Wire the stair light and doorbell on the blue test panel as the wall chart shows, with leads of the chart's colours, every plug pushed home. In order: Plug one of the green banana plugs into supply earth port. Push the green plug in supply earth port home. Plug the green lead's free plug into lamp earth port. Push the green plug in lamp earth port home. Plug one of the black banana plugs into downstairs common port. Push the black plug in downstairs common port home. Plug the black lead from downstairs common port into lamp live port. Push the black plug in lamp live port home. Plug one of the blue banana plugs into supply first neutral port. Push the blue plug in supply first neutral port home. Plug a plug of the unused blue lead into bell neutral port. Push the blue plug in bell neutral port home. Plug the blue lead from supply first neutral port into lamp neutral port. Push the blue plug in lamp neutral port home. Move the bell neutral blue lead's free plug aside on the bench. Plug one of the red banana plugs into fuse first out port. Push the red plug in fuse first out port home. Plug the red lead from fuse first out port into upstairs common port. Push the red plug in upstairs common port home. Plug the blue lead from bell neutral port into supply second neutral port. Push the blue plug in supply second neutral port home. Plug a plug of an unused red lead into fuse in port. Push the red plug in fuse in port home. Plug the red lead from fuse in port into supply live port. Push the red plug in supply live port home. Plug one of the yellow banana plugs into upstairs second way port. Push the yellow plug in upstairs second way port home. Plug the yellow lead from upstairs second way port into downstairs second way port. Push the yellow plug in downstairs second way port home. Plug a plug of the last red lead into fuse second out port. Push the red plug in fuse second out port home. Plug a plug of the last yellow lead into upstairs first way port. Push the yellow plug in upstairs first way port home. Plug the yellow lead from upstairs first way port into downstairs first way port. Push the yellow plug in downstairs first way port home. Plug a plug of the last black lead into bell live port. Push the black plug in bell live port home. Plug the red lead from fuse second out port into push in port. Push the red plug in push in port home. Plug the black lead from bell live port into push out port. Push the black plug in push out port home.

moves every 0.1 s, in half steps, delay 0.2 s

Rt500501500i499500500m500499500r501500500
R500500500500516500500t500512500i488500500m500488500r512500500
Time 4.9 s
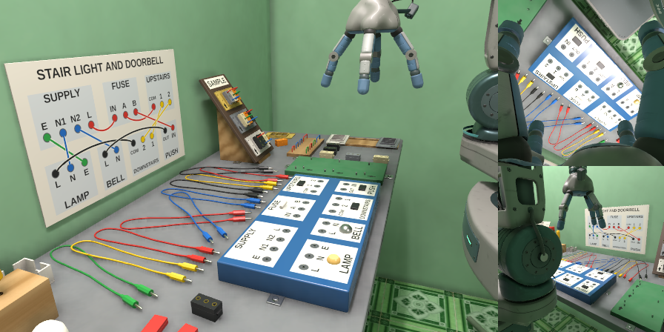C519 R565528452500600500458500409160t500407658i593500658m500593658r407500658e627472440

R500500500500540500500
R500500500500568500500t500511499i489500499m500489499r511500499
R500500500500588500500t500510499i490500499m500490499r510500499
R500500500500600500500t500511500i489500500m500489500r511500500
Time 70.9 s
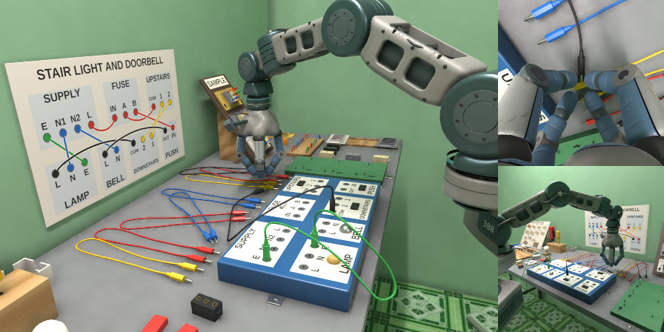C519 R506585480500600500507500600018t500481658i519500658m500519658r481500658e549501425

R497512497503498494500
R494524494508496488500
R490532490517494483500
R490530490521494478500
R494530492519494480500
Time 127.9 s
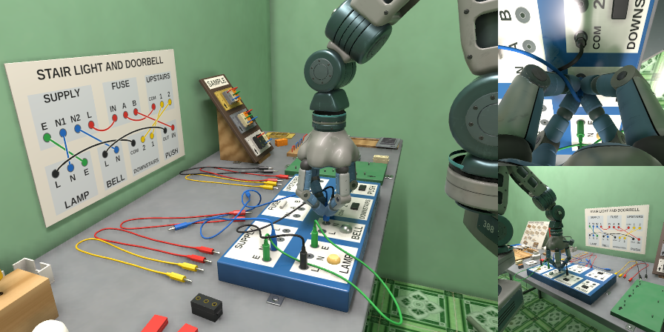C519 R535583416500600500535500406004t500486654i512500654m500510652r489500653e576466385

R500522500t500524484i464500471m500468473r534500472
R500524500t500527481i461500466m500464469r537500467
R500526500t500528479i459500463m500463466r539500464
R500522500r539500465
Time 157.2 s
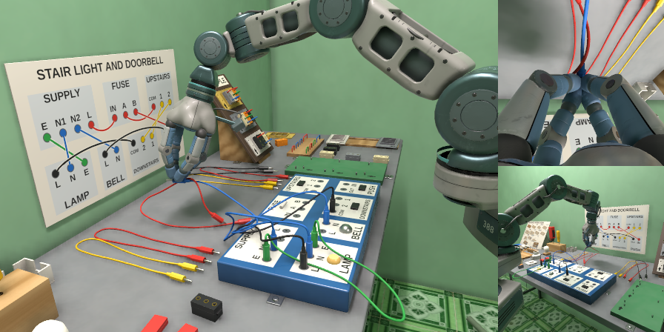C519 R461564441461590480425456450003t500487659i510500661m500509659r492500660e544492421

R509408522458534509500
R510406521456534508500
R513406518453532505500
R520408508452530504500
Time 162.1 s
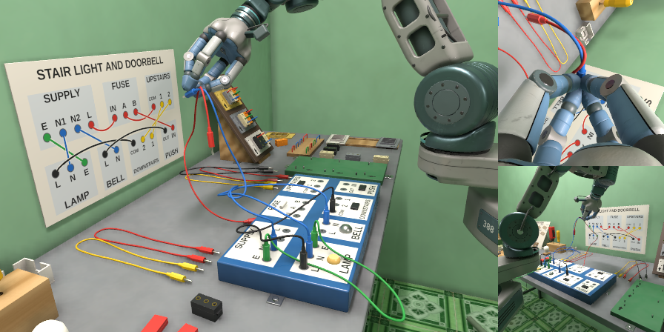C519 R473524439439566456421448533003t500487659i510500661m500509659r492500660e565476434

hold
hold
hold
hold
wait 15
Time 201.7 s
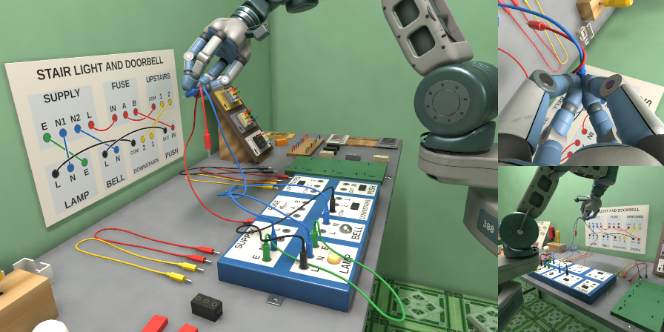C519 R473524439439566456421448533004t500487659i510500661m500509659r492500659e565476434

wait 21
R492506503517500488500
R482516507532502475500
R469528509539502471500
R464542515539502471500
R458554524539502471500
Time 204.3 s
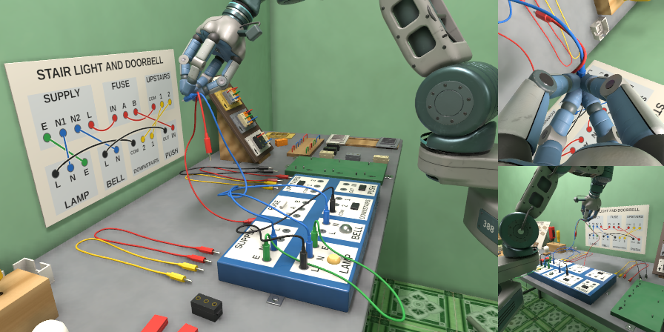C519 R470528440448580469415454525004t500487659i510500661m500509659r492500659e560476431

R455562524540502469500
R454566522542502471500
R457568519542502471500
R468562513536502474500
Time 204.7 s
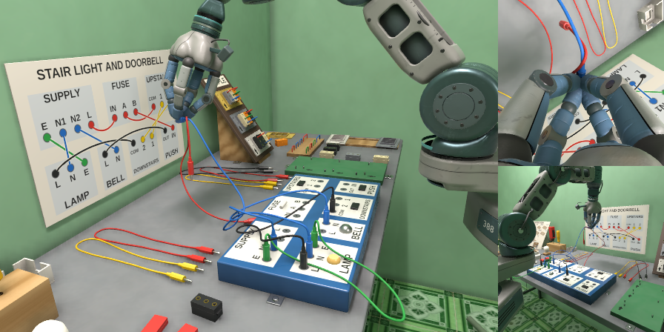C519 R462541446466594494407468515004t500487659i510500661m500510659r493500659e547483422

R478556506532502478500
R486554503528502482500
R494566503518502487500e460546461
R503580514
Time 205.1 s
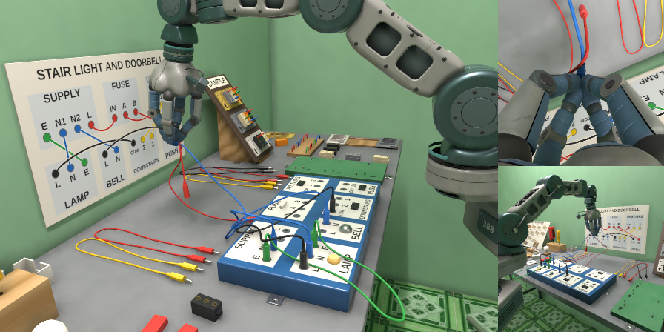C519 R457555449483597516402482509004t500487659i510500661m500510659r493500659e534494410

R511584527
R509582531503500500500
R508582532
R508582532
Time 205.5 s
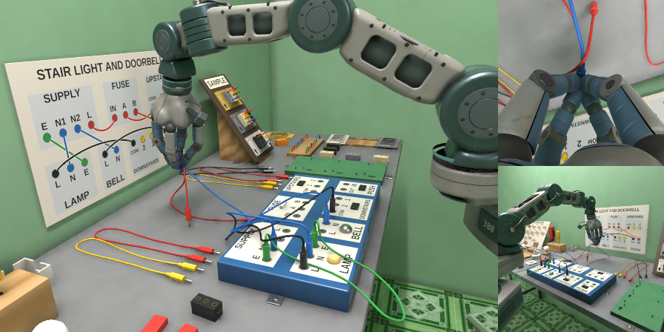C519 R458571454485597519402483510004t500487659i510500661m500510659r493500659e531499410

R511578532
R509572528
R506560520
R502546513
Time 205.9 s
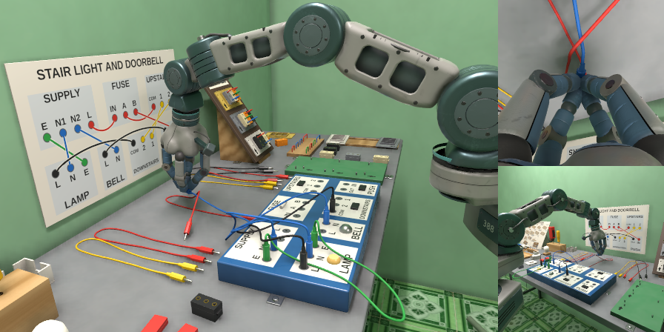C519 R460587461485597519402483510004t500487659i510500661m500510659r493500659e530505414

R502530507
R500518503
hold
hold
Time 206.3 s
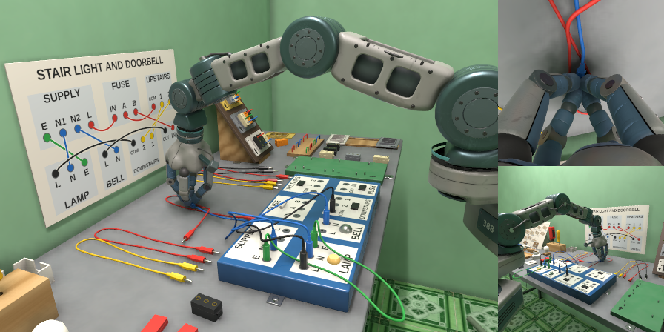C519 R460595463485597519402483510004t500487659i510500661m500510659r493500659e529509416

hold
hold
hold
hold
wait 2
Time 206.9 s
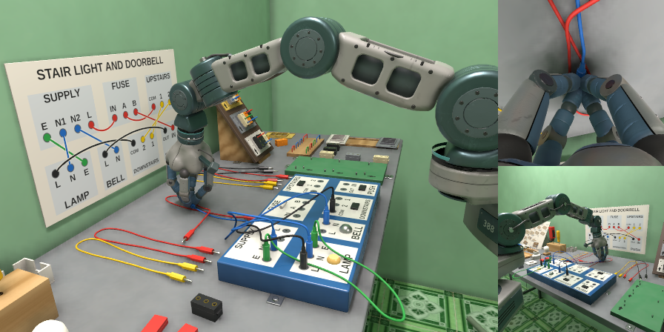C519 R460595462485597519402483510004t500487659i510500661m500510659r493500659e529509416

R498496493500492500500
R494492483500484500500
R489490473500474500500
R485494466499466499500
R484500465500462500500
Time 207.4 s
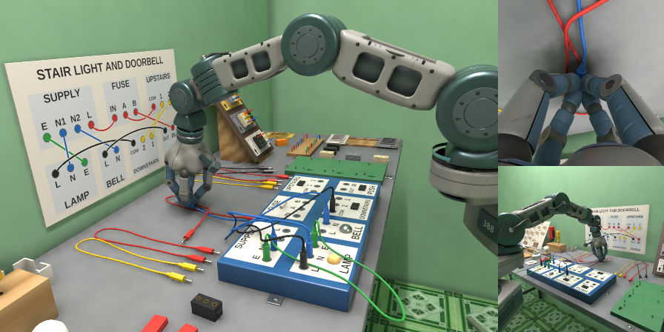C519 R459594459483597517402483499004t500487659i510500661m500510659r493500659e530507415

R485508466500462500500
R489510473500470500500
R494510486499478501500
R498506493
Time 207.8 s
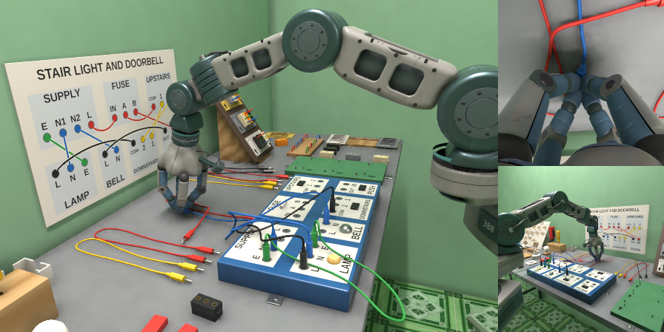C519 R456594453479597513405483474004t500486659i510500661m500510659r493500659e530506414

R500506497499496499500
hold
hold
R500500500500500500500
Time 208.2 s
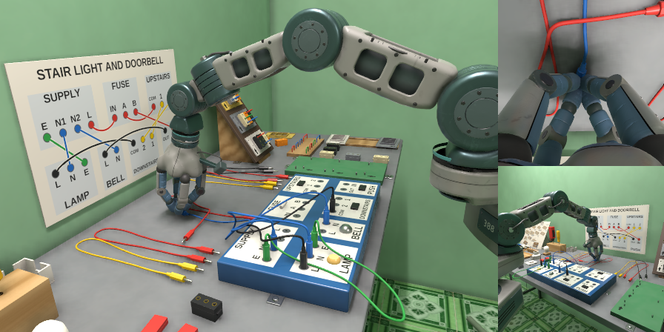C519 R455595452478597512407483469004t500486659i510500661m500510659r493500659e530506414

hold
hold
hold
hold
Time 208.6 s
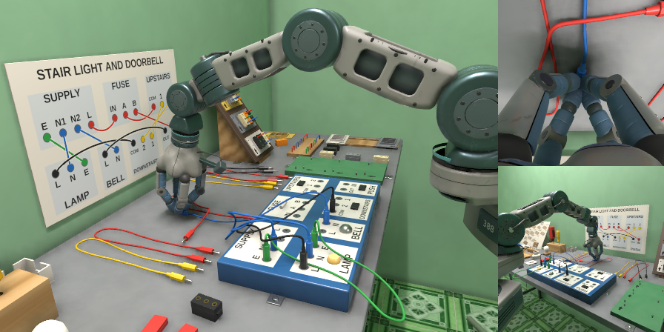C519 R455594452478597512407483469004t500486659i510500661m500510659r493500659e530506414

Rt500520488i470500479m500473481r527500481
Rt500508494i489500490m500491491r508500491
Rt500497497i506500496m500507497r491500497
Rt500495498i509500497m500510498r488500498
Rt500495499i509500498m500509500
Ri506500500m500505501
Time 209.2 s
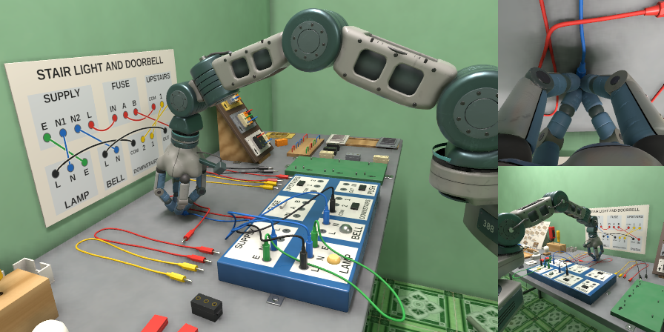C519 R455595452478597512407483469011t500485657i514500657m500514657r487500657e530506414

Rt500499501
Ri500500501r500500501
R500484500
R501466499
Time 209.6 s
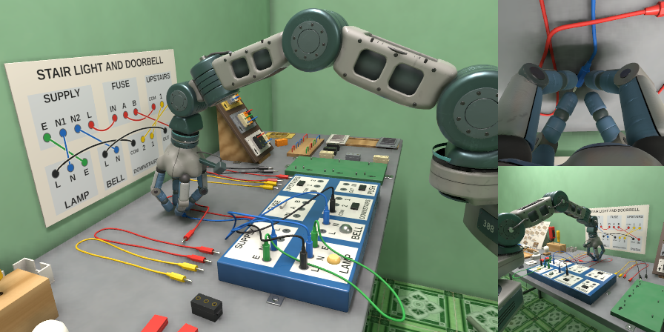C519 R455594452478597511407483469019t500481658i519500657m500520658r481500657e530506414

R506454497i499500500m500499500r501500500
R508450497499502499500
R515452495499524499500
R522456494499552499500
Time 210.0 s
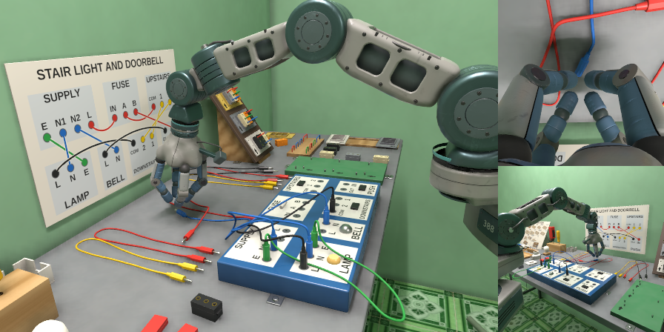C519 R456586451479597511406483469019t500481658i519500658m500519658r481500658e532501413

R531464488497580497500
R538474486496602496500
R544484489496612496500
R546490486496614496500
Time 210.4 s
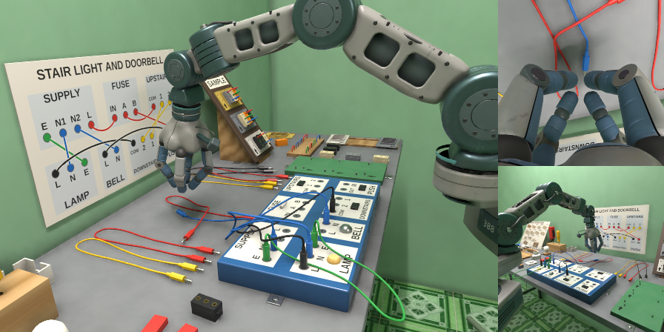C519 R464578450490598518406485532018t500481658i519500658m500519658r481500658e533497407

R549494486494616497500e491518480
R548496488494616500500e491522486
R548500488494614500500
R551500488494614500500
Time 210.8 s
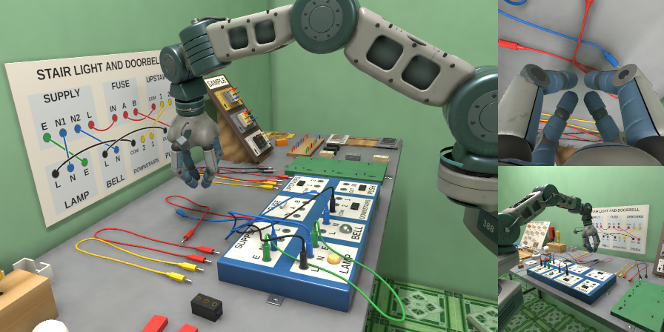C519 R475577447505599515461488591018t500481658i519500658m500519658r481500658e531500403

R552502489496614502500
R551500488497614503500
R551504488499614504500
R549506489499614504500
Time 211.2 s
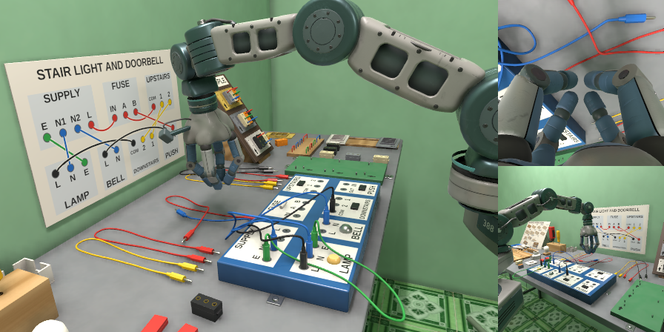C519 R485577444511599504542491590018t500481658i519500658m500519658r481500658e534504401

R551508488499600504500
R551510488500580503500
R549516489501548501500
R542524491
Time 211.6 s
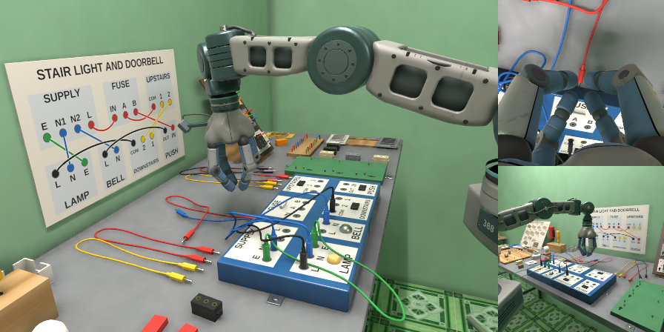C519 R496578441508600497589495544018t500481658i519500658m500519658r481500658e540515397

R531530494501502499500
R518530495
R507520498
hold
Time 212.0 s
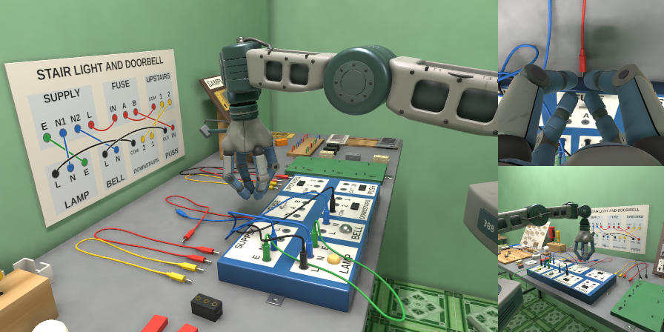C519 R502584440508600497591494541018t500481658i519500658m500519658r481500658e544521394

hold
R500500500
R500500500499500499500
R496510502496498490500
R492522503492496479500
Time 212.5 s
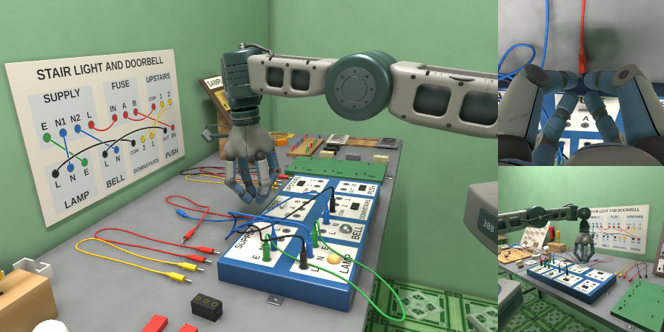C519 R502585440508600497591494541018t500481658i519500658m500519658r481500658e544522394

R487528505489494471500
R490528504489492468500
R493524504489492471500
R494524503491492475500
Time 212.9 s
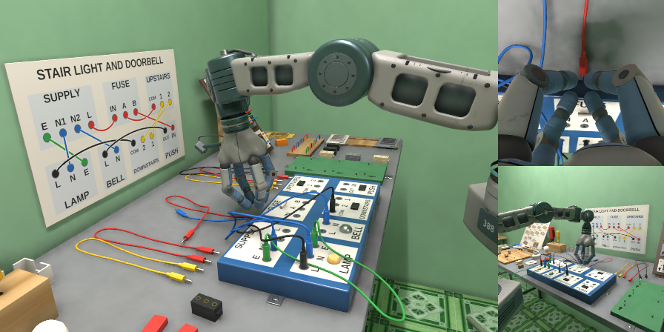C519 R500590440528596491586479546018t500481658i519500658m500519658r481500658e533513403

R496522502492494479500
R499518501
R501512501
R501506496500500500500
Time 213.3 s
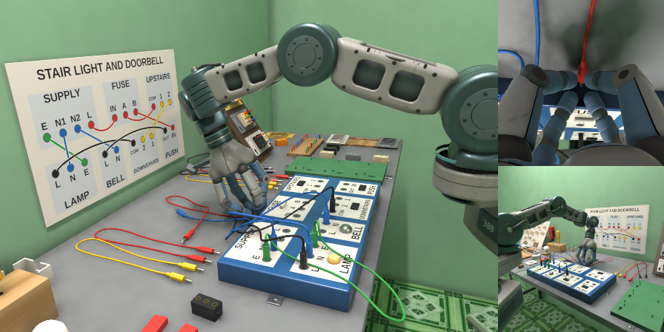C519 R500595441542590488580469551018t500481658i519500658m500519658r481500658e526512413

hold
R499500501
Rt500506500i495500500m500495500r505500500
hold
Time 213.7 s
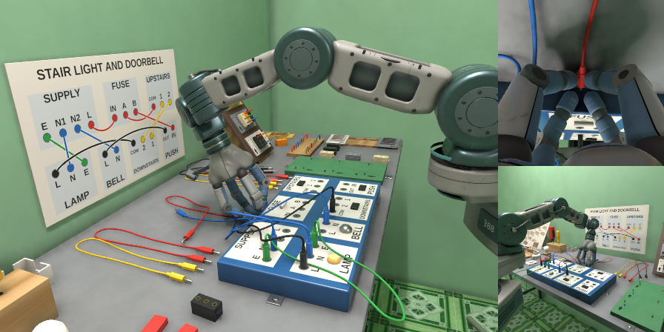C519 R500595441543590488580469551018t500481658i518500657m500519658r482500658e526512413

Rt500506500i495500500m500495500r505500500
Rt500506500i494500500m500494500r506500500
Rt500507500i494500500m500495500r505500500
Rt500507499i494500499m500494500r506500500
